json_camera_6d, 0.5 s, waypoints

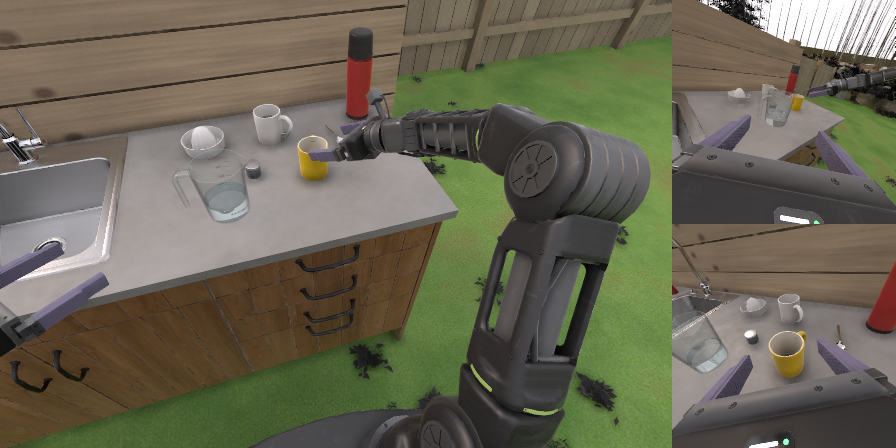R -13 -199 831, -65 -11 76, 63 -63 45, 110. L -421 69 551, 50 -52 69, 86 37 -34, 110. Camera 631, 0 -66 -75
{"right": {"position": [-0.013, -0.199, 0.831], "rotation": [-0.427, -0.770, -0.475, 0.632, -0.629, 0.452], "gripper": 0.110}, "left": {"position": [-0.421, 0.069, 0.551], "rotation": [0.081, -0.770, -0.633, 0.862, 0.373, -0.343], "gripper": 0.110}}

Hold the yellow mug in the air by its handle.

{"right": {"position": [-0.019, -0.184, 0.861], "rotation": [-0.369, -0.825, -0.427, 0.680, -0.553, 0.482], "gripper": 0.110}, "left": {"position": [-0.421, 0.069, 0.551], "rotation": [0.082, -0.769, -0.634, 0.862, 0.374, -0.343], "gripper": 0.110}}
